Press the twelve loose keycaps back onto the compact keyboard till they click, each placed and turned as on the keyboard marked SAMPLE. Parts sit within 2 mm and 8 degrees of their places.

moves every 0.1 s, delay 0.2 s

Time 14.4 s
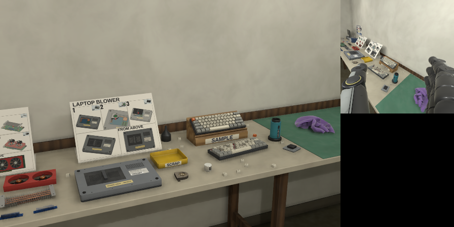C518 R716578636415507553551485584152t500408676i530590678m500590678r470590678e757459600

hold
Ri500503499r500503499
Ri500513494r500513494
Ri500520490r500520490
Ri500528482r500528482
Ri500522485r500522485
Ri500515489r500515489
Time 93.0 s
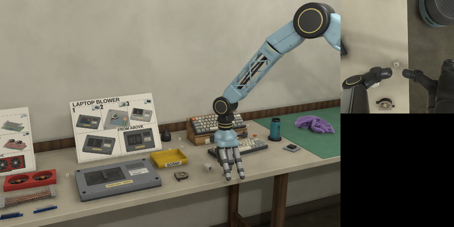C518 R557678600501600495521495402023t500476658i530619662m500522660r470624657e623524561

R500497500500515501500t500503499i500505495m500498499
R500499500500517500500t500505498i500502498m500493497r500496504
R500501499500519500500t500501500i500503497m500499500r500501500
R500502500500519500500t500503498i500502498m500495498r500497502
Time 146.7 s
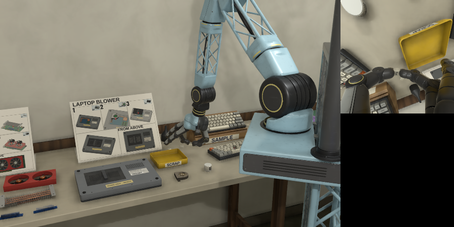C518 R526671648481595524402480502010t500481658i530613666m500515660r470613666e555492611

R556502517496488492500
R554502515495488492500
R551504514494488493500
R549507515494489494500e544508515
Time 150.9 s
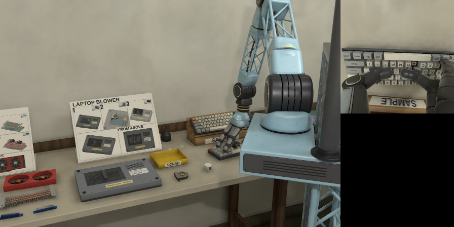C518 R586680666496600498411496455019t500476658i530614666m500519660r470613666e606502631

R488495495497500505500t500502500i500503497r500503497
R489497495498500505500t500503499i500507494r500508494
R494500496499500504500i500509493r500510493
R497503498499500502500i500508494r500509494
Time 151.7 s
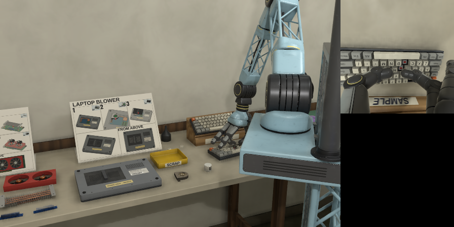C518 R581679664488599493412486455017t500478658i530623659m500519660r470623658e616504631

Rr500503497
hold
Rt500497504
R499505499t500496505
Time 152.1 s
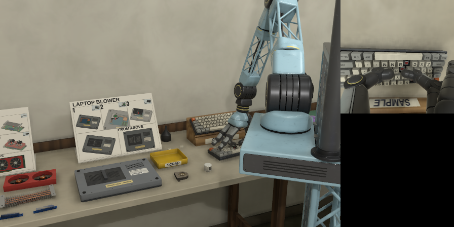C518 R582680664488599494412487455015t500481655i530625657m500519660r470622660e615505631

R499502499t500495505
R500498500500500501500t500495506
R503492507503501501500t500495505
R507485516506503501500
R512480528511504501500t500499500
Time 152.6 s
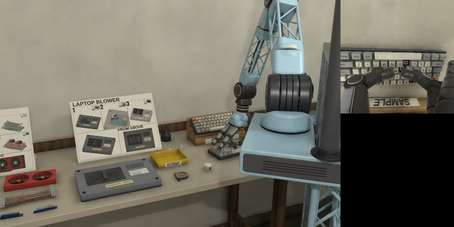C518 R581680664488599494412487455017t500479657i530625657m500519660r470622659e615504631

R515477537514505501500t500502498r500504496
R516476542515506501500
R518475545514506501500t500502498
R518475546511506501500
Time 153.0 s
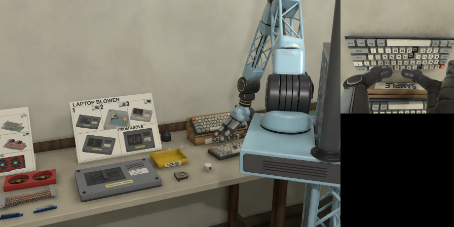C518 R586672676487599509410492458020t500476660i530625657m500520660r470622659e617499626

R518475547508507501500
R518476547505507500500
R518476546503506500500
R518478547501506501500
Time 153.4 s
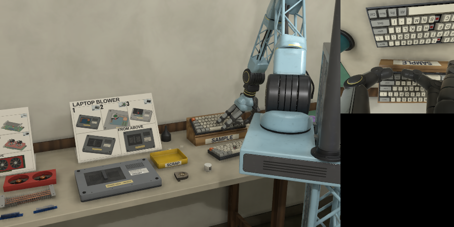C518 R593662696487596526406496466018t500478658i530625657m500519660r470622659e620495622

R518481548500507501500
R519486551497507501500e504517514
R517492551495507501500e503525521
R517502548492506501500e504535527
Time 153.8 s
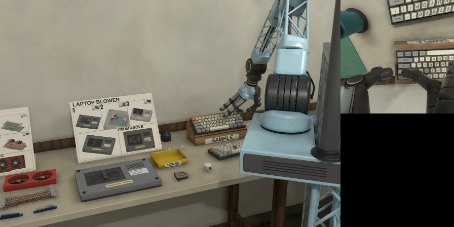C518 R600652716489595528403496476018t500478658i530624657m500519660r470622659e625498623

R516510544490506500500e502543531
R513516539489505500500e500548532
R512520534490505500500e497551531
R511525529491504501500
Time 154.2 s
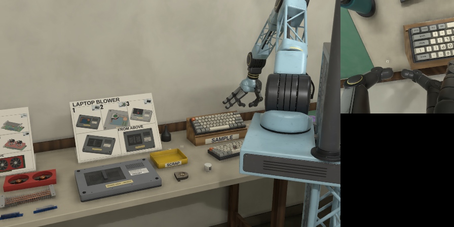C518 R607652736490598517401492485018t500478658i530624657m500519660r470622659e626513634

R508534523493503500500
R506541517495502500500
R503542510496502500500
R502536506
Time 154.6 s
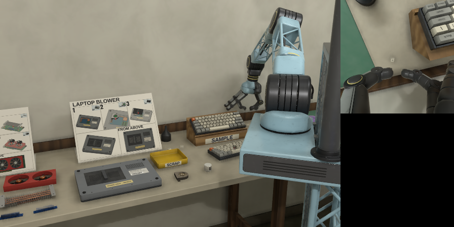C518 R612663749489599503401489492018t500478658i530624657m500519660r470622659e625536647

R501524504
R500513502500500499500
hold
hold
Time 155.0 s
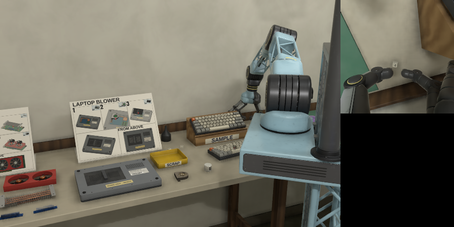C518 R613678752489599499401489495018t500478658i530624657m500519660r470622659e624552652

hold
hold
hold
hold
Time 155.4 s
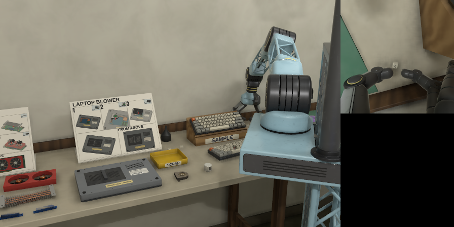C518 R613679752490599499401490495018t500478658i530624657m500519660r470622659e623553652

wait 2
R500502500500501500500
R500504500500503500500
R500509500500506500500
R501513500501508500500
R501516500501507500500
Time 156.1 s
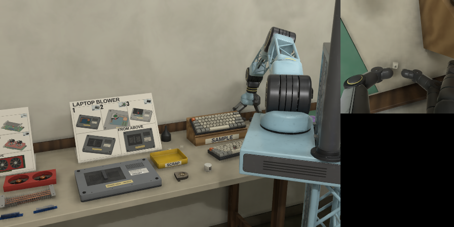C518 R613680753490599499401490497018t500478658i530624657m500519660r470622659e623553653

R501515500500505500500
R500511501
R500507500
hold
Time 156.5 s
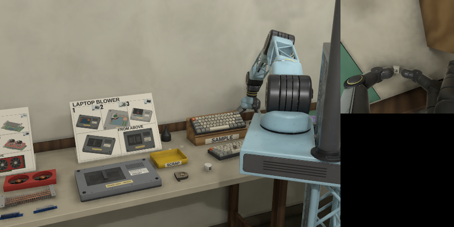C518 R613687753490599500401490507018t500478658i530624657m500519660r470622659e622558654

R500502499
Rt500501501m500498500r500503498
Rt500504501m500495500
Rm500495500
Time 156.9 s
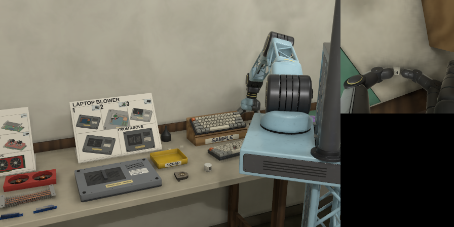C518 R613688753490599500401490507017t500479657i530624657m500519660r470622659e622558654

Rm500495500
Rt500499500m500499499
Rt500500499i500497502m500497498r500497503
Ri500495504r500494505
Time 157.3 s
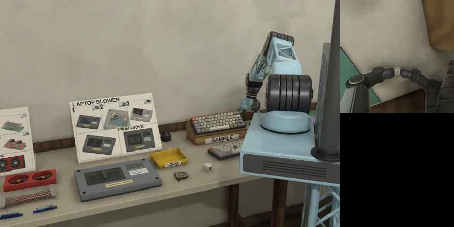C518 R613688753490599501401490507011t500482658i530624657m500516661r470624657e622558654

Rt500501500i500494505r500493506
Ri500494505
Ri500494505r500494504
hold
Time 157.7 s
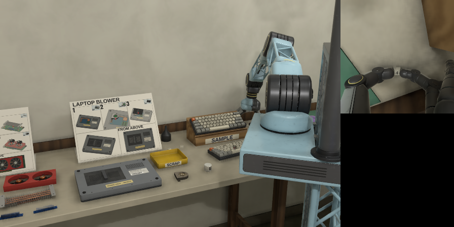C518 R613688753490599501401490507011t500481657i530619661m500515660r470619662e622558654

hold
R500498499
R500493499
R500481499
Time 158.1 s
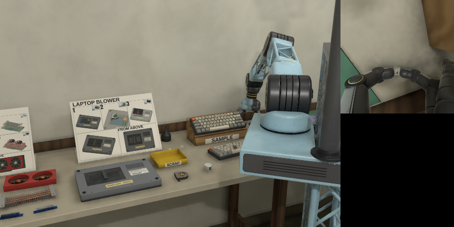C518 R613688753490599501401490507011t500481657i530615665m500515660r470614665e622558654

R499471498501502501500
R496468493503506500500
R493471487504511500500
R490471483505514500500
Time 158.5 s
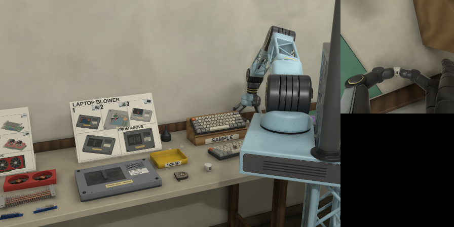C518 R613679752489599502401489509011t500481658i530614665m500515660r470614665e622552652

R490470479505517500500
R488470477506518501500
R488470477506518502500
R488470478505518502500
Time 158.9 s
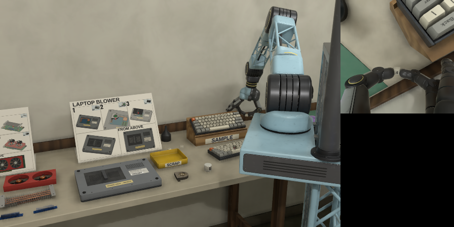C518 R609667745491599512405488530011t500481658i530614665m500515660r470614665e620531646

R488470478505518502500
R487470478505518503500
R488472478504518503500
R488478478503518504500
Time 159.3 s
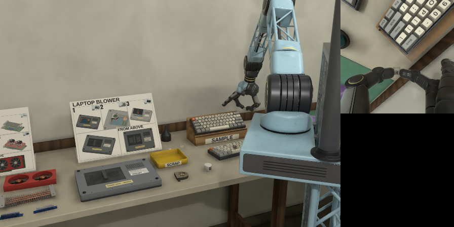C518 R604655735493597523417482553011t500481658i530614665m500515660r470614665e614511636

R487485479503518504500
R488494479502518504500
R487501478502518504500
R487506478501518504500
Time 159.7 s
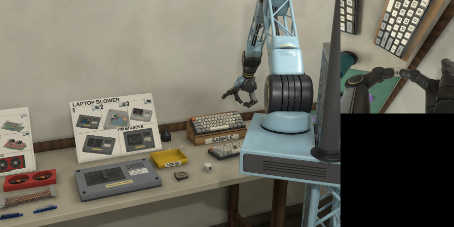C518 R599646726494595530436474572011t500481658i530614665m500515660r470614665e606497626

R487506478500518505500
R487506478500518505500
R488507478500518505500
R487507478499518505500
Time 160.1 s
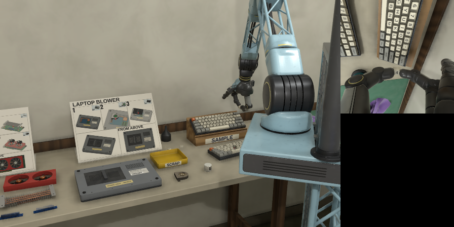C518 R594649717496595532460469586011t500481658i530614665m500515660r470614665e598493622

R487506478499518505500
R487506478499518505500
R487506478499518505500
R487507478499518505500
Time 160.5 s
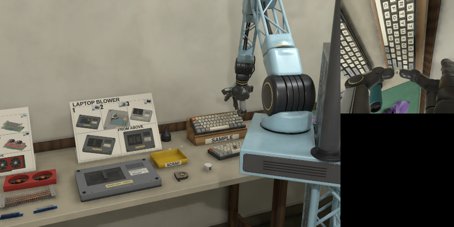C518 R588651707498595532487468594011t500481658i530614665m500515660r470614665e590490620

R487506479499519505500
R487506479498519505500
R487506479497518505500
R488507479496518505500
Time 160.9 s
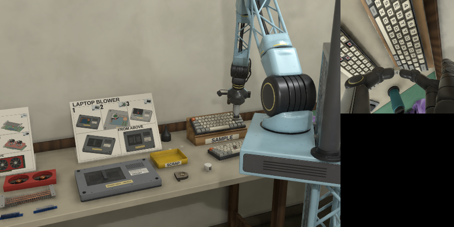C518 R583654698499595531516470594011t500481658i530614665m500515660r470614665e582489617

R488508479496518505500
R487510479495518504500
R488512479495518504500
R487515481495518504500
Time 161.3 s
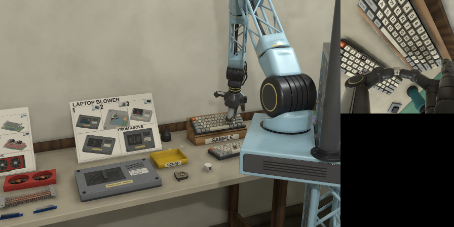C518 R578658689500597525543477587011t500481658i530614665m500515660r470614665e575489615

R488518480494518503500
R488520480493517502500
R487520480494517502500
R488520480494518502500
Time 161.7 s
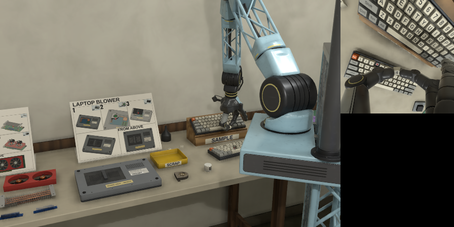C518 R573664680501599517566487574011t500481658i530614665m500515660r470614665e565492616

R488519481493518501500
R489517483494515500500
R491515486495512500500
R495510490496509500500
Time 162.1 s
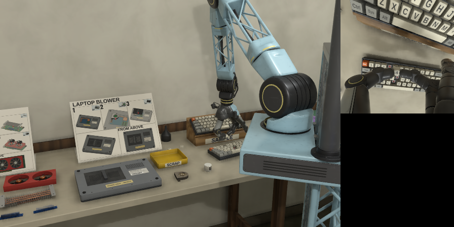C518 R568673671502600507583494555011t500481658i530614665m500515660r470614665e554498617

R497506495498505500500
R498502498499502500500
hold
hold
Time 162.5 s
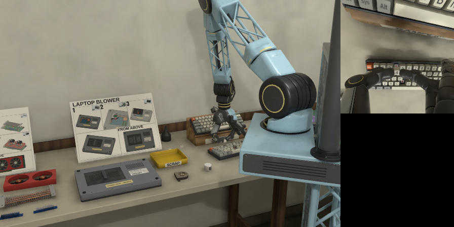C518 R566677667503600502589496545011t500481658i530614665m500515660r470614665e547503618

hold
R500500500
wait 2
R500503500
R500506500
R500509501
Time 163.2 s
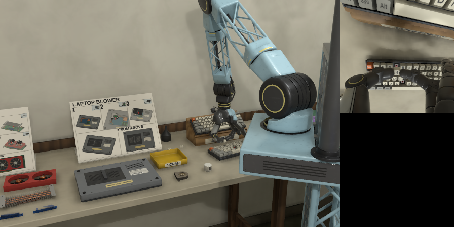C518 R566677667503600502589496545011t500481658i530614665m500515660r470614665e547503618

R500509500
R500507500
R500504500t500501499i500499500m500499500r500499501
R501502500r500500501
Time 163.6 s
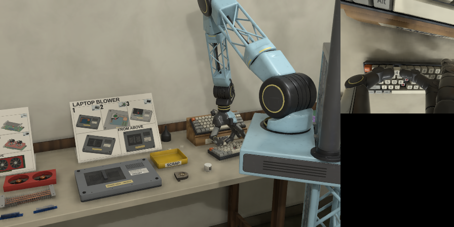C518 R566680667503600501589497545011t500481658i530614665m500515660r470614665e547505620

Rt500499500i500501500m500501500r500500499
Rr500500499
Rt500498501m500501500
Rm500501500r500501500
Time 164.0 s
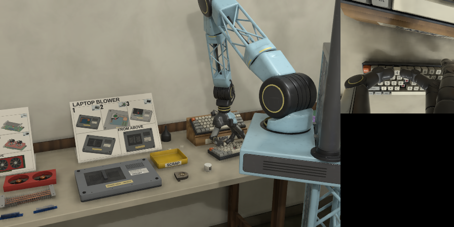C518 R566681668503600502589497545012t500481657i530615665m500516660r470613666e547506621

Rt500497501m500502500
Rt500496501
hold
hold
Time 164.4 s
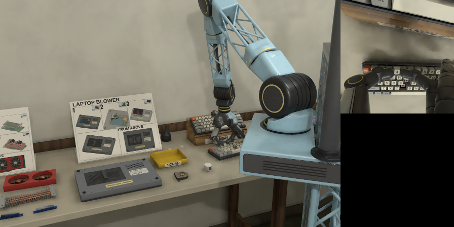C518 R566681667503600502589497545014t500480657i530615665m500517660r470614665e548506621

Rt500497501
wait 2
R501497499501500498500
R503494500502500496500
R507493502503500495500t500500501i500502498r500502498
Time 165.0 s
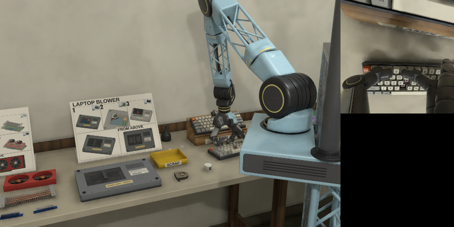C518 R567681667503600502589496545018t500477657i530615665m500518660r470614665e548506621

R510495505503500494500t500502500i500506495m500501500r500506495
R511497506502500495500i500508494r500508494
R507500504501500497500i500507494r500508494
R504503501501500498500i500505496r500505496
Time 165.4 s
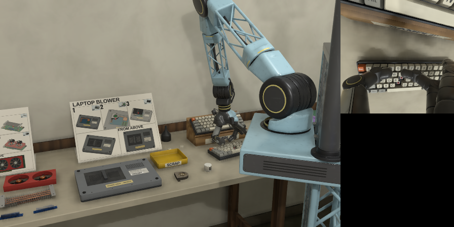C518 R570679669510599505589488545018t500477658i530618663m500519660r470617663e542506618

R500506500
R498508499i500504496r500502499
R499509499i500502498
R500507500
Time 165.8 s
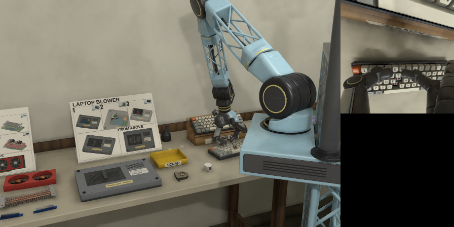C518 R571680669513599507588486545017t500478658i530623658m500519660r470623658e540507618

hold
Rt500498503
hold
R501504500t500497504
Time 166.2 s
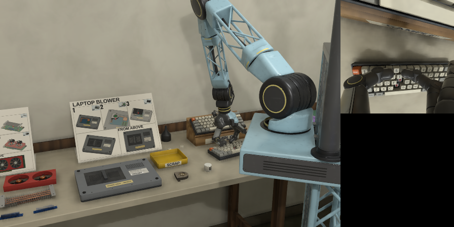C518 R571681669512599506588487545016t500480656i530625657m500519660r470624658e541508619

R501501500
R500497500501501499500t500496505
R498493498505502498500
R494489496509503497500t500495503m500502500
R490488494513505496500t500497500m500503500
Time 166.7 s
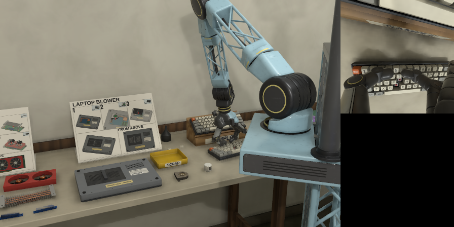C518 R571680669512599507588486545017t500479658i530625657m500519660r470624658e541508618

R488490494516506496500t500499498r500501499
R487491493518507497500
R487490493518507499500
R485489492518507501500t500500499r500502498
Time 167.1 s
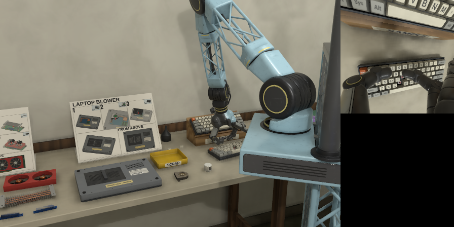C518 R567676668517596523590476535023t500475660i530625657m500521660r470624658e539502612

R484489493517507505500
R483488494515506509500
R483487496512505513500
R483488496508504517500
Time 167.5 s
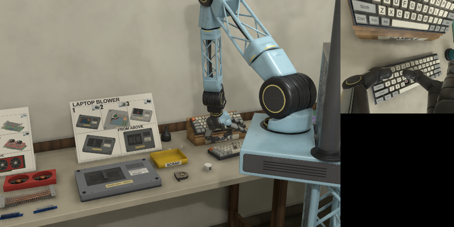C518 R561671665519588544594470518023t500476658i530625657m500522660r470623659e547497612

R485489497505503519500
R488490499501502519500e544491508
R489492500499501518500e543493507
R489494500497501517500e547496507
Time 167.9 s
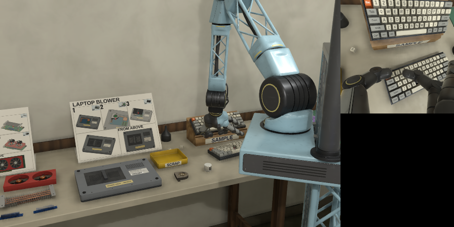C518 R554666663504584555599490508023t500476658i530625657m500522660r470623659e563493616

R491494501496501516500e547497505
R491493502495500516500e541496503
R491493501494500515500e537497502
R492494501494500514500e539500503
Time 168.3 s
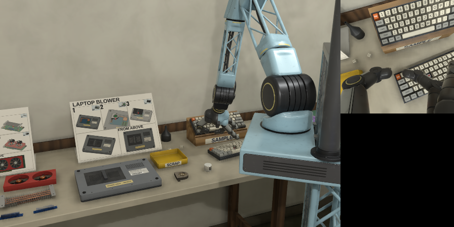C518 R549662664486584552599514505023t500476658i530625657m500522660r470623659e580490618

R492495502493500514500e545504505
R492495503492500513500
R491495503492500513500
R489495504490500513500
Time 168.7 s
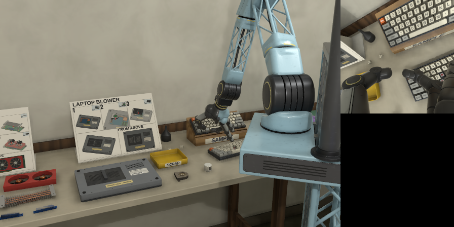C518 R543659664468584544593536501023t500476658i530625657m500522660r470623659e599490620

R486496506487501514500
R483499509486502512500
R480502511485503508500
R479507510486504502500
